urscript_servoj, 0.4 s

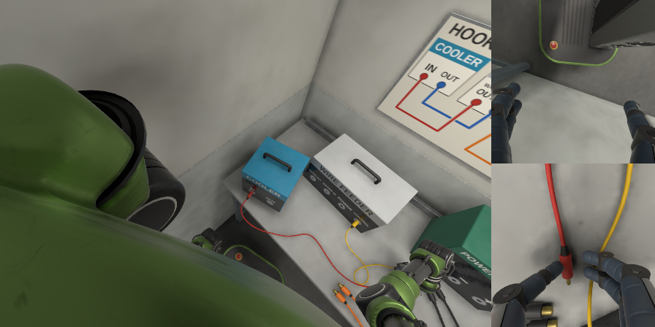R joints 32 16 58 -40 -87 -65, 419 -521 883, 1 -5 -100, 76 65 -2, 24, tips 0 -21 145, 12 20 146, -12 20 146. L joints -11 -35 80 7 -85 8, 36 215 764, -1 0 -100, -100 0 1, 126, tips 0 75 145, 12 -74 147, -12 -74 147. Torso joints 841. Base. Head 32 61. Camera 86 35 1829, 41 26 -87, 53 -85 0
servoj([0.5583, 0.2781, 1.0209, -0.6937, -1.5249, -1.1412]) # right
rq_move(206) # right
set_thumb([0.000, -0.021, 0.145]) # right
set_index([0.012, 0.020, 0.146]) # right
set_middle([-0.012, 0.020, 0.146]) # right
servoj([-0.1887, -0.6135, 1.3992, 0.1216, -1.4901, 0.1321]) # left
rq_move(0) # left
set_thumb([0.000, 0.075, 0.145]) # left
set_index([0.012, -0.074, 0.147]) # left
set_middle([-0.012, -0.074, 0.147]) # left
set_torso([0.841])
set_base([0.000, 0.000, 0.0000])
set_head([0.5641, 1.0646])

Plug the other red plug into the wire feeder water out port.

servoj([0.5646, 0.2882, 0.9787, -0.6953, -1.4975, -1.1264]) # right
rq_move(205) # right
set_middle([-0.012, 0.020, 0.147]) # right
servoj([-0.1954, -0.6134, 1.4002, 0.1258, -1.4908, 0.1370]) # left
set_base([0.000, 0.000, 0.0002])
